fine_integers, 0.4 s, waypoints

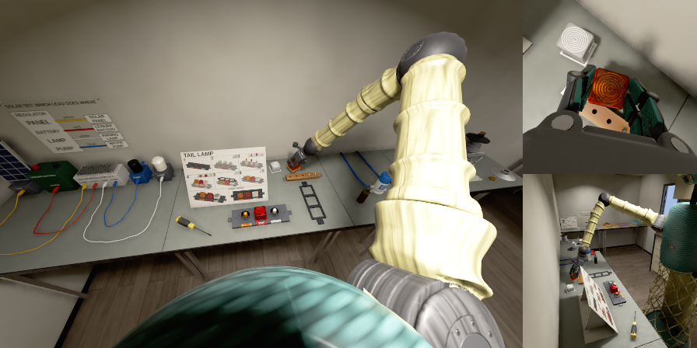R 785 -516 89, 50 5 -87, 12 -99 1, 55. Base. Head -22 46. Camera 125 -30 808, 64 -26 -72, -37 -93 0
78504,-51550,8907,-30094,-1850,-8082,5535,0,0,0,-3834,8040

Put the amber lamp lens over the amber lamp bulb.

67913,-41999,13418,-30405,-115,-8185,4955,0,0,-1,-3824,8040
